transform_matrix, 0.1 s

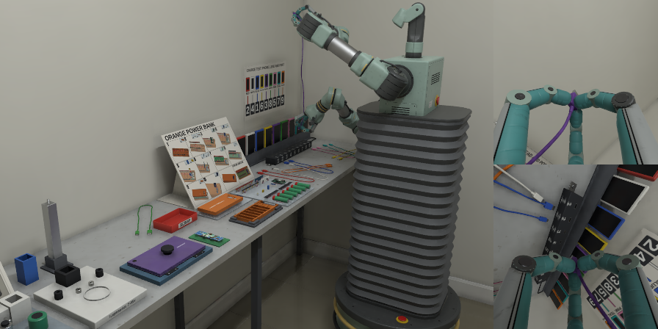R 527 -31 188, 73 -9 -68, 67 -9 73, 7, tips 0 -9 131, 11 5 132, -12 6 132. L 565 -31 700, 91 0 42, -42 0 91, 9, tips 0 6 132, 14 -8 132, -14 -7 132. Base. Camera -467 1975 679, 52 -80 -29, -84 -54 0
right matrix: 0.131 0.673 0.728 0.527 0.991 -0.090 -0.094 -0.031 0.003 0.734 -0.679 0.188; gripper: 0.007; thumb: 0.000 -0.009 0.131; index: 0.011 0.005 0.132; middle: -0.012 0.006 0.132
left matrix: 0.003 -0.420 0.907 0.565 1.000 -0.001 -0.004 -0.031 0.002 0.907 0.420 0.700; gripper: 0.009; thumb: 0.000 0.006 0.132; index: 0.014 -0.008 0.132; middle: -0.014 -0.007 0.132
base: 0.000 0.000 0.000

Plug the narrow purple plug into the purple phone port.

right matrix: 0.130 0.674 0.728 0.527 0.992 -0.090 -0.094 -0.031 0.002 0.734 -0.679 0.188; gripper: 0.005; thumb: 0.000 0.005 0.119; index: -0.013 -0.006 0.110; middle: 0.012 -0.004 0.110
left matrix: 0.012 -0.406 0.914 0.565 1.000 0.026 -0.002 -0.026 -0.023 0.913 0.407 0.696; gripper: 0.000; thumb: 0.000 -0.001 0.129; index: -0.012 0.003 0.105; middle: 0.013 0.003 0.105
